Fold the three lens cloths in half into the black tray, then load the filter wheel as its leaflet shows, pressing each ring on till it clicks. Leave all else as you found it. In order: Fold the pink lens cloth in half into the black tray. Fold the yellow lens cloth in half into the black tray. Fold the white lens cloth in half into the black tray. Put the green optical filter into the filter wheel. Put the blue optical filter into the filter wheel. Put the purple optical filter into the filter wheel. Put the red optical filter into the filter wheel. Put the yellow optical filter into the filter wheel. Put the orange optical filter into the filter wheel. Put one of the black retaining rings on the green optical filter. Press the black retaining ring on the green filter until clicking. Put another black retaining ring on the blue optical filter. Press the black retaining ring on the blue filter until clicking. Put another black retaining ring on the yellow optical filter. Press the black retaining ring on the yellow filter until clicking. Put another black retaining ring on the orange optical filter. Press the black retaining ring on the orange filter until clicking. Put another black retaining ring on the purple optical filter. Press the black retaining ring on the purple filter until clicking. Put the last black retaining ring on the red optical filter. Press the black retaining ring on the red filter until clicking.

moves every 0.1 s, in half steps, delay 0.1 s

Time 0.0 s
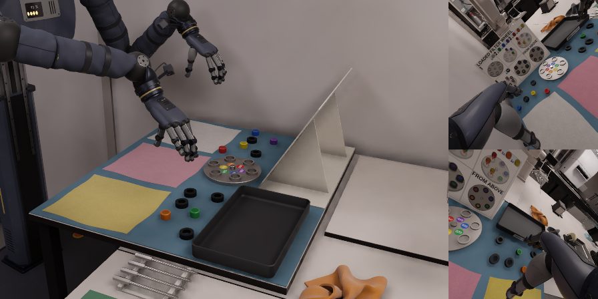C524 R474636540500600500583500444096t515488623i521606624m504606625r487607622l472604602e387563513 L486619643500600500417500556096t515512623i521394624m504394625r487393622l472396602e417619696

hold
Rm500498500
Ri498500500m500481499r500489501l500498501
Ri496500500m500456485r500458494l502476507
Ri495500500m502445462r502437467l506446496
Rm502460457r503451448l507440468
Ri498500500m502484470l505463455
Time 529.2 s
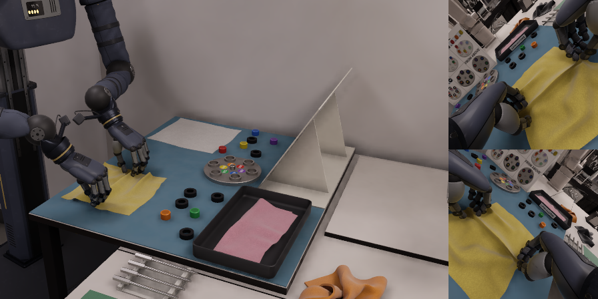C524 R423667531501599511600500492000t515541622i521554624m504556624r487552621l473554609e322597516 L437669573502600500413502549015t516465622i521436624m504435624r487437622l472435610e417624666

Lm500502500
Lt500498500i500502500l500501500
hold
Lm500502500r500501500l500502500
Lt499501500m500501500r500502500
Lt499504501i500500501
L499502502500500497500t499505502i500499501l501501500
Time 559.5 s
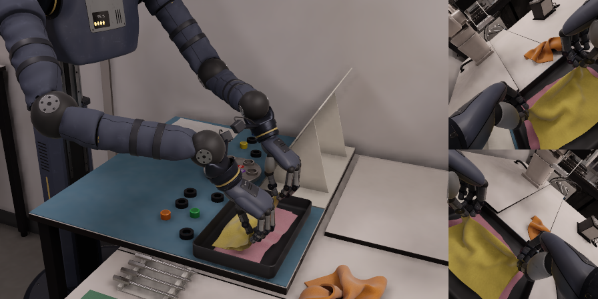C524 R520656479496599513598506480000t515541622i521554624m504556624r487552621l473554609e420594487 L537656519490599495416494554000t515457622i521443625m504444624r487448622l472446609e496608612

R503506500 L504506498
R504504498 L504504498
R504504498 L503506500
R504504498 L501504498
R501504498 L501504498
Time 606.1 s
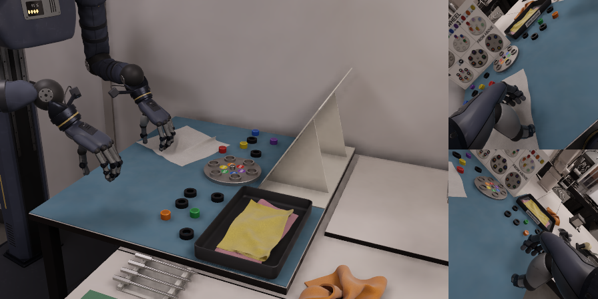C524 R428647528500600500599500483055t515512625i521581625m504582626r487583621l473584609e325595515 L449667617494600503417494555055t515488624i521418626m504418626r487417622l473416609e391624698

hold
hold
L500504500
L500506500
hold
L500502500
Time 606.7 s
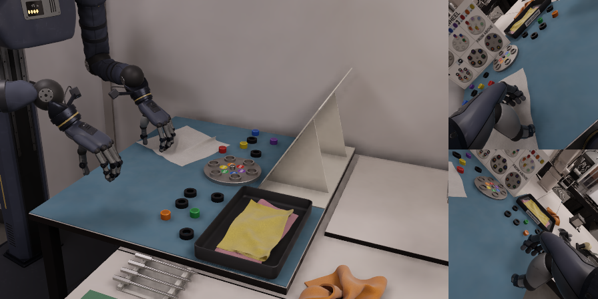C524 R428647528500600500599500483055t515512625i521581625m504582626r487583621l473584609e325595515 L449667617494600503417494555055t515488624i521418626m504418626r487417622l473416609e391624698

L500502500
hold
hold
L500502500
hold
L499504502m500499500
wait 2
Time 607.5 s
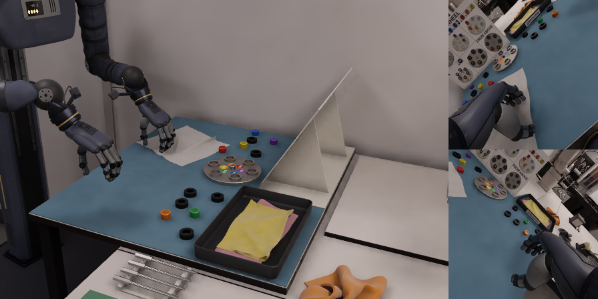C524 R428647528500600500599500483055t515512625i521581625m504582626r487583621l473584609e325595515 L449668617495600503417494555055t515488624i521418625m504419625r487417622l473416609e390624698

L500504500m500499500
hold
Li501500500
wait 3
L498506499504500498500
L497506497m499498500
L494504495503498500500
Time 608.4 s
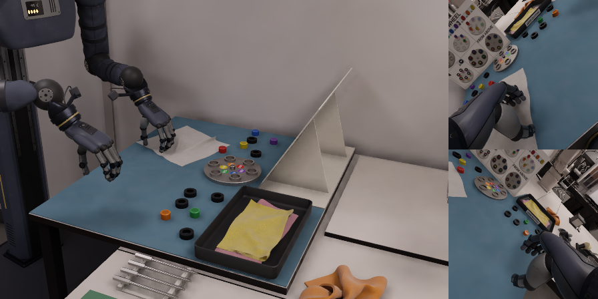C524 R428647528500600500599500483055t515512625i521581625m504582626r487583621l473584609e325595515 L449668616496600504416495555055t515488624i521419625m504418625r487417622l473416609e390624697

L494504492m500499500
L492506491m500501500
L491506486500498500500
L488506484i501499500
L487504481500498503500i501498500m501501500
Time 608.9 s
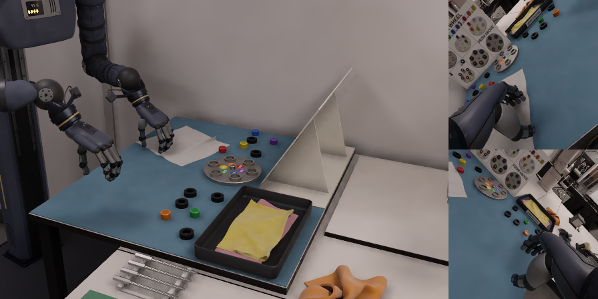C524 R428647528500600500599500483055t515512625i521581625m504582626r487583621l473584609e325595515 L448668614497600504415496552055t515488624i520419625m503418625r487417622l473416609e388625695

L486504480
L486506477502498501500
L486506477502498501500
L483506474500498503500i502499501
L484506473500496503500
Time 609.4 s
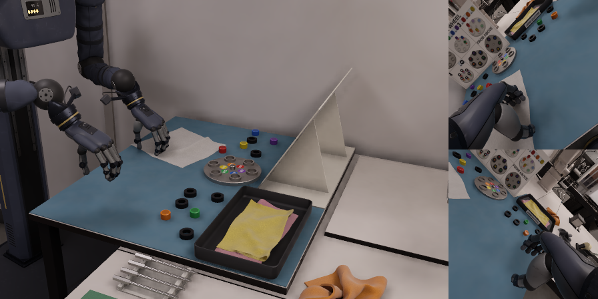C524 R428647528500600500599500483055t515512625i521581625m504582626r487583621l473584609e325595515 L445668609497600504413495550055t515488624i520418625m504419625r487417622l473416609e386626689

L484506473
L481506473500498503500
L481506473500498503500i503499500
L483506471502496501500
L483506471
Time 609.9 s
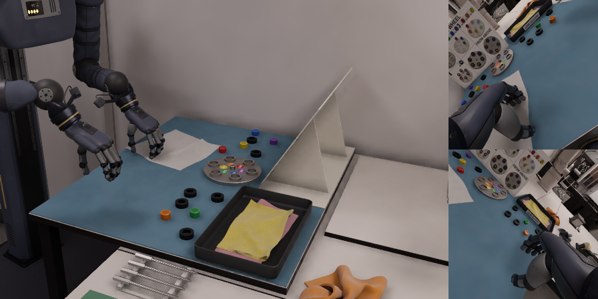C524 R428647528500600500599500483055t515512625i521581625m504582626r487583621l473584609e325595515 L441668602497600503411496546055t515488624i521418625m504419625r487417622l473416609e382626683

L485506471500498503500
L488506471500496503500
L488508471
L487508470503498503500i502499501
L488506468502498504500
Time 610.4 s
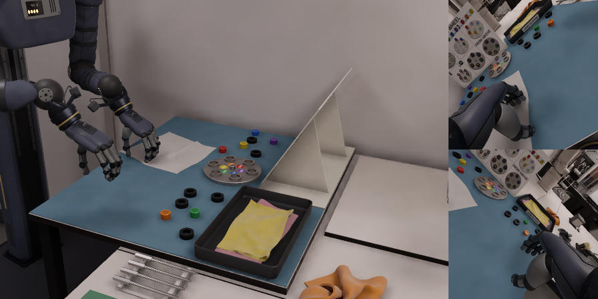C524 R428647528500600500599500483055t515512625i521581625m504582626r487583621l473584609e325595515 L439668596497600503410496543054t515488624i521419625m504419625r487417622l473416609e380626676

L488508468500498503500m499499500
L488508468500498503500
L488508468500496503500i502497500
L487508467
L488508468502498504500
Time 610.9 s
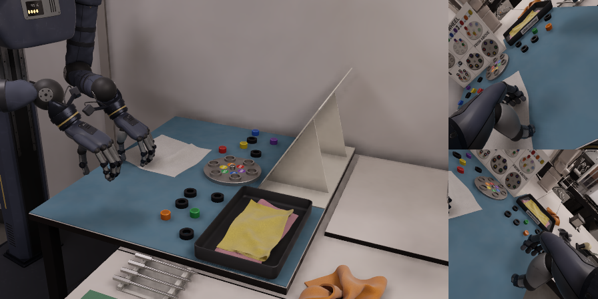C524 R428647528500600500599500483055t515512625i521581625m504582626r487583621l473584609e325595515 L437668589497600503408496539054t515488624i521419625m503418625r487417622l473416609e379626668

L488508468502498504500i502497500e510500477
L488506471502498501500i502497500
L490506475502498501500e515502486
L491506476i502497501m501500500
L493506481500500503500e519502490
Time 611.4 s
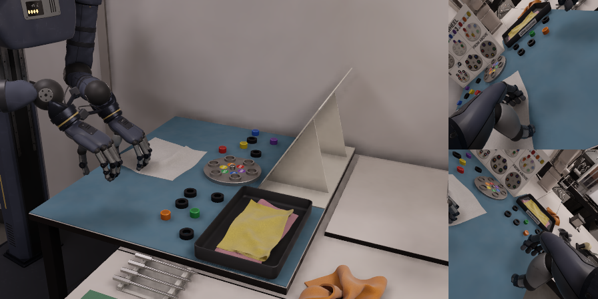C524 R428647528500600500599500483055t515512625i521581625m504582626r487583621l473584609e325595515 L435668582497600503407496536055t515488624i521418625m504418625r487417622l473416609e381626664

L493506483
L493508486500500503500e512500492
hold
L495508493
Li503499500
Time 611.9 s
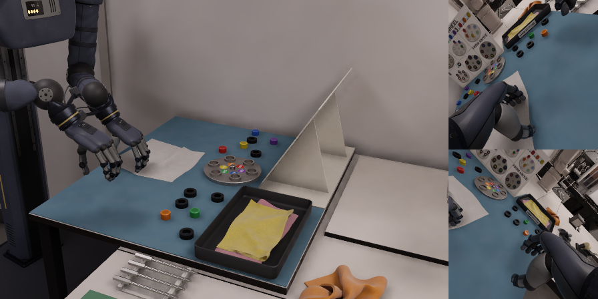C524 R428647528500600500599500483055t515512625i521581625m504582626r487583621l473584609e325595515 L434668580497600503406496535055t515488624i521417626m504418625r487417622l473416609e383626663

hold
hold
R500502500 L498502496e511502499
R502504501 L500496497e519502503
R502504504 L503490500i501500500e523502504
R500502506 L504486501i499501500e523502504
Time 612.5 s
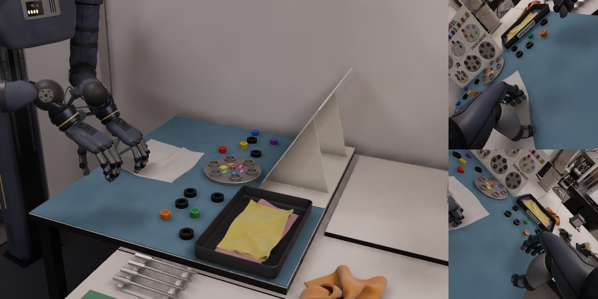C524 R428647529500600500599500483055t515512625i521581625m504582626r487583621l473584609e326595515 L434667580496600503407495535056t515488624i523417626m504418625r487417622l473416609e386627663

R501502508 L505486504i498501500e523502507
R501504508 L506490505i498501500e525502508
R502506510500502500500 L509490505e526502510
R502506513 L512490508500502500500e526502512
R504506517500502500500 L514490512499504502500e528502517
